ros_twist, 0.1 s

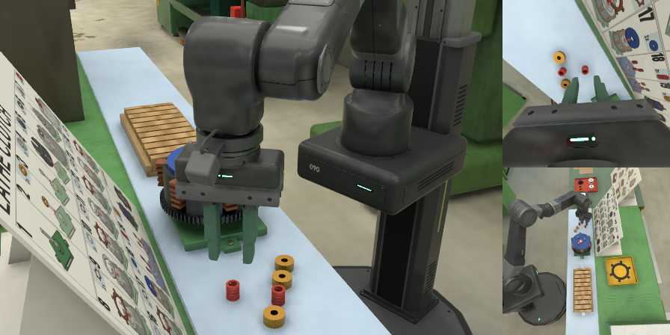R 664 199 69, -1 -1 -100, 58 -81 0, 29. Base. Camera 1024 594 429, -64 -64 -43, -71 70 0

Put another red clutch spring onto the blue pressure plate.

twist: {linear: {x: 0.004, y: 0.016, z: -0.061}, angular: {x: 0.00, y: 0.00, z: 0.00}}
gripper: {position: 0.029}
cmd_vel: {linear: {x: 0.000, y: 0.000}, angular: {z: 0.00}}
